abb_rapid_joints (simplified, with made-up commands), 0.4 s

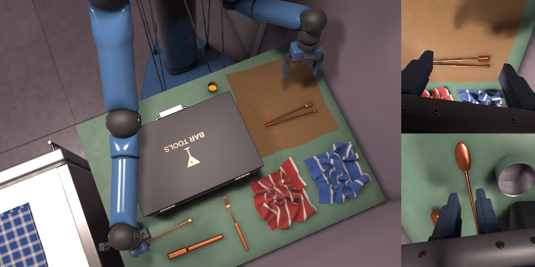R joints 20 43 50 6 -87 -114, 669 -409 61, 14 6 -99, -99 -7 -14, 24. L joints 30 -18 141 15 -108 -39, 337 298 119, 34 -10 -94, 28 96 0, 94. Torso joints 657. Base. Camera 674 -210 1339, -21 8 -97, 37 93 0
T_ROB_R: MoveAbsJ [20.3,43.4,49.5,5.7,-86.6,-114.5], v10, fine, tool0;
T_ROB_R: g_MoveTo 24.0;
T_ROB_L: MoveAbsJ [29.9,-18.0,141.4,15.4,-107.9,-39.4], v10, fine, tool0;
T_ROB_L: g_MoveTo 94.0;
Set_torso [656.6];
Set_base [0.0,0.0,0.0];

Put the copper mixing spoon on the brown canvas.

T_ROB_R: MoveAbsJ [19.9,44.9,42.3,5.7,-80.9,-114.7], v80, fine, tool0;
Set_base [0.2,0.2,0.0];
